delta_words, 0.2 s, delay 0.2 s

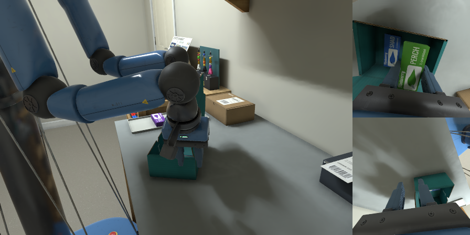R 14 315 501, 7 94 34, -98 0 21, 34. L -6 334 751, 0 100 0, 21 0 98, 49. Base. Camera 449, -2 38 93, 100 6 0

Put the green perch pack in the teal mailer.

R near 1 L down 48 tipaway 0 close 2 B500500500
